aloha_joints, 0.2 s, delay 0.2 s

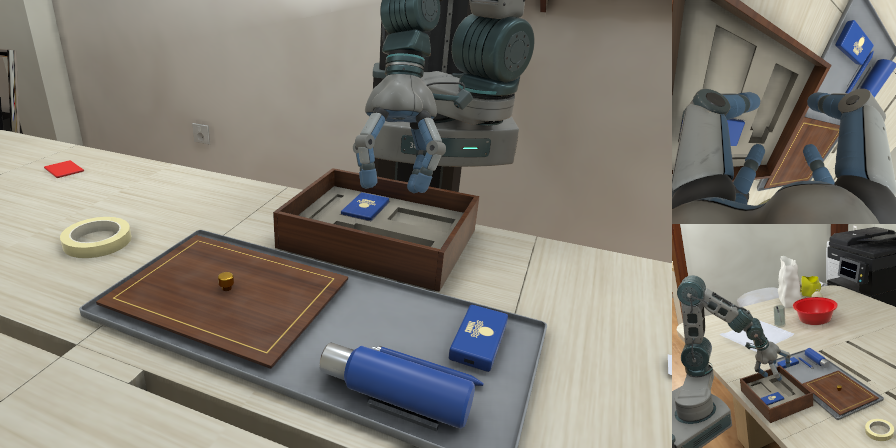R joints -42 89 -4 141 -18 22 2, 470 -60 129, 42 -4 -91, 69 -63 35, 88, tips 0 -53 158, 53 0 157, 0 53 157, -53 0 158. Torso joints 534. Base. Camera 1268 -64 465, -88 -9 -46, -11 99 1
[-0.725, 1.558, -0.067, 2.465, -0.311, 0.391, 0.033, 0.55, 0.000, -0.053, 0.158, 0.053, 0.000, 0.157, 0.000, 0.053, 0.157, -0.053, 0.000, 0.158, 0.534, 0.000, 0.000, 0.000]

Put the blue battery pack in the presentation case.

[-0.771, 1.468, 0.003, 2.460, -0.332, 0.180, -0.121, 0.55, 0.000, -0.054, 0.158, 0.053, 0.000, 0.157, 0.000, 0.053, 0.158, -0.053, 0.000, 0.158, 0.534, 0.000, 0.000, 0.000]
